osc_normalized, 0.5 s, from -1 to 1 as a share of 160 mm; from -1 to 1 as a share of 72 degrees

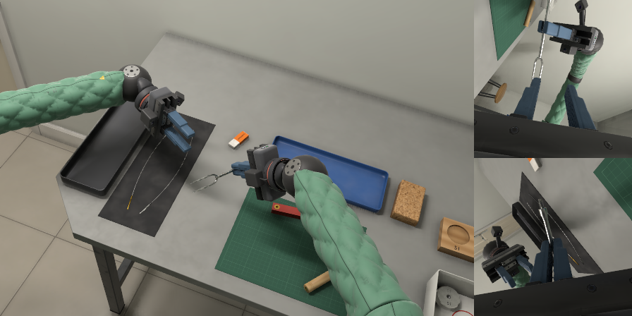R 747 -498 127, 45 64 -62, -53 -37 -76, 4. L 766 -374 173, -64 -77 -6, 9 -14 99, 36. Camera 55 -527 1018, 63 3 -78, 16 -98 9

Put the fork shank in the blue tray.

[0.277, -0.561, -0.139, -0.139, 0.242, -0.262, 0.99, 0.105, 0.384, 0.440, 0.000, 0.000, 0.000, 0.35]
